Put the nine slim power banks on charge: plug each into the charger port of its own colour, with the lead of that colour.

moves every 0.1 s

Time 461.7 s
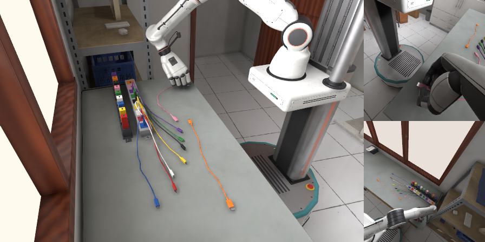C537 R505663549521593531552516416001t524549655i526581657m509561605r486557594l469555584e547535528

Rt502518490i503483489m500500496r500500496l501501496
Rt503526486i505477485m500500495r500500496
Rm500500495r500500496l501501496
R501497500t503527485i505476485m500500495r500501496l501501497
R501494500m500500496r500501496l501501497
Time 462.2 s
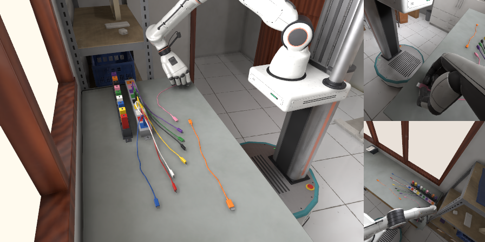C537 R505663549521593531552516416001t524549656i526580657m509562598r486557588l470557579e547535528

R501490500m500500496r500501496l500501497
R502487500t505528484m500500496r500501496l500501497
R501483500m500500496r500501496l500501497
R501481499m500501496r500501496l500501497
R501488499
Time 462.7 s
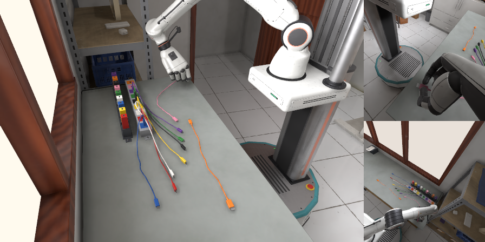C537 R505656549521593531552516416001t523549656i527580656m509562592r486559582l469559574e549531528

Ri504477486m500502498r499502498
hold
hold
hold
hold
R502499499
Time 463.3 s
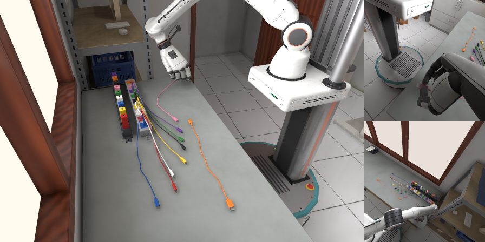C537 R505655549521593531552516416001t523549656i527580657m509564589r485560580l469559573e549531528

hold
hold
hold
R501498499500500501500t505525485i503480488r500501499
R501498499500499502500t505522487i503483490l500500499
R501498499500498504500t504520488i502484491
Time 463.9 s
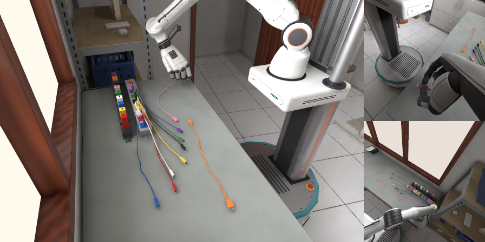C537 R505655548520593531552517416001t524550656i529580657m509564589r486561579l469559572e550530527

R500497499501497505500t503518490i500485492
R499496498501496507500t503517491
R499496497500495508500t504516491i502485491
R499495497500495510500i503486491
R499495497501494512500t502516492
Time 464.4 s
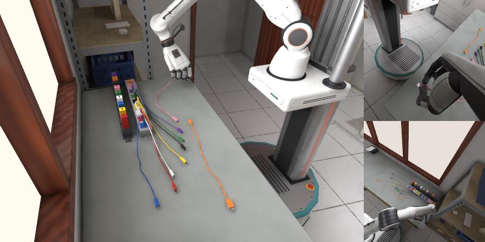C537 R503653547505594533555525421001t526550655i527581658m509564589r486561579l468559572e555522525

R499495496501493514500t501515493
R499494495501492515500i502486492
R498494496501492516500
R498494496501492516500
R498495496501491516500
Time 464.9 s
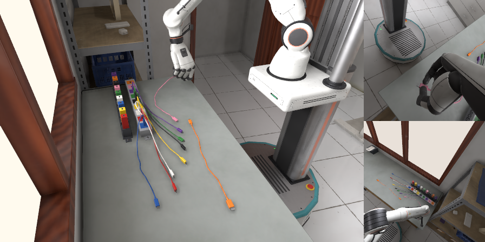C537 R500651545473590534557543430001t526550655i525581658m509564589r486561579l468559572e568510520

R498495496501491516500
R499495496500492516500
R499495497500493515500
R499495497501493514500
R498496497501493514500
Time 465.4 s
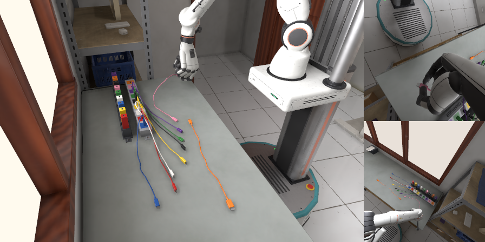C537 R497648543444578529552560439001t526550655i525581658m509564589r486561579l468559572e579502518

R498496497500493513500
R499496497500493512500
R499497497501493511500
R499497497501494510500
R499497498501494509500
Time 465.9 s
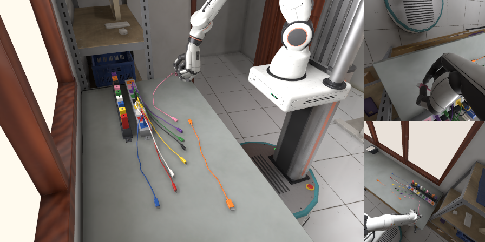C537 R494646541426563522544571445001t526550655i525581658m509564589r486561579l468559572e585500517

R499497498501494509500
R498497498501494509500t501514493i503486492
R498497498501494509500
R498497498501494509500
R499497497500494509500
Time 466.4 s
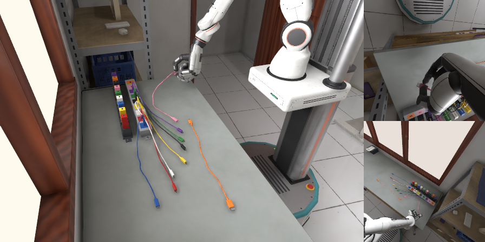C537 R493644540414549515537579451001t526550655i526581658m509564589r486561579l468559572e587499518

R498497497500493509500
R497496497501493511500
R496494497500493512500
R494492496499492512500
R491489496499492512500
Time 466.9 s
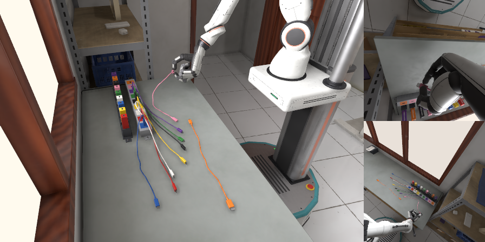C537 R490641537405531504526585455001t526550655i526581658m509564589r486561579l468559572e586500522

R489486494498492512500
R487482493497493512500
R485480491497493511500
R485477489496493510500
R485473487495492508500
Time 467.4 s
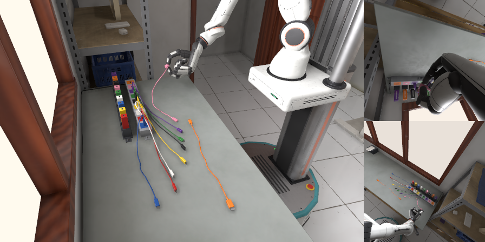C537 R483631533401513491516587453001t526550655i526581658m509564589r486561579l468559572e584501524

R486469485495493506500t500514493i503486491
R487467483495494505500
R490466480495494503500
R492464479495494502500
R495463478495494500500
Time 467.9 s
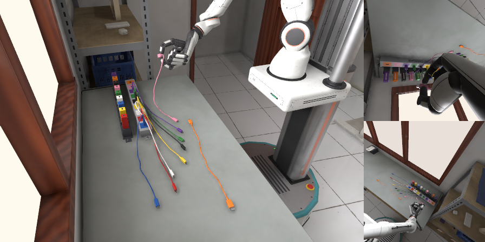C537 R475612522402503478515583446001t525550655i528581658m509564589r486561579l468559572e590498519

R497463476496495499500
R500464475497495499500
R502465474497495499500
R504466474497496499500
R505468474497497499500
